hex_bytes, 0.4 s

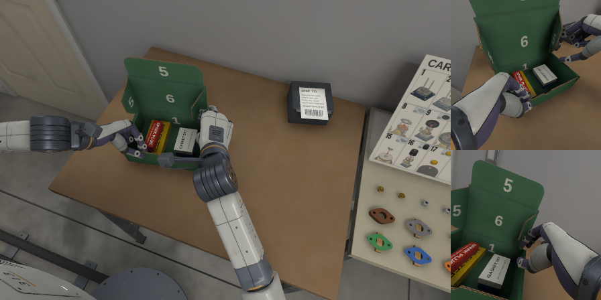R -51 605 411, -25 80 55, 21 -51 83, 26, tips 15 24 125, 23 61 124, 6 69 125, -10 40 66, -21 39 59. L -212 651 361, 50 84 -23, -29 -9 -95, 0, tips 16 -37 124, 20 -50 125, 5 -48 123, -10 -41 56, -23 -41 52. Camera 1513, 1 87 49, 100 -1 0

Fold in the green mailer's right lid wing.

8498B88D06374F8793B7680080080080B84480E8008008008008008008008008008048008037FF800801FFF80080080080180F7F68008008007FF7ED7F17F47F87F4
